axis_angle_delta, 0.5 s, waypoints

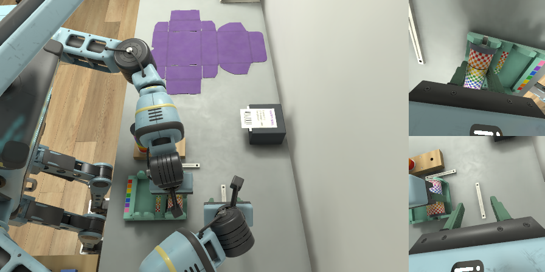R 624 -174 115, 0 57 -82, 100 0 0, 60. L 484 -124 49, 0 6 -100, -100 0 0, 43. Base. Camera 574 -431 882, 0 52 -85, 100 -1 -1

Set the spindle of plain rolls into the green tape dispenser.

right position: 0.1 1.1 -2.5; rotation: -1.00 -0.01 0.00 11.5; gripper: 2.8
left position: 0.0 0.0 0.5; gripper: 5.5
base: 0.0 0.0 0.0
